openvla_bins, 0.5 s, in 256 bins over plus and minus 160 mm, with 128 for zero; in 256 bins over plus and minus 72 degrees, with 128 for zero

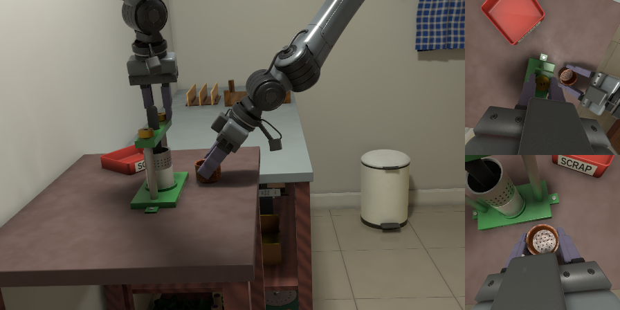R -54 24 1072, -59 75 29, 7 -31 95, 54. L -154 -90 1046, 7 88 48, 100 -7 -1, 27. Base. Camera 1231, -7 -95 -31

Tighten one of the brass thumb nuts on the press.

128 128 128 128 128 128 131 128 128 128 128 128 128 143 128 128 128
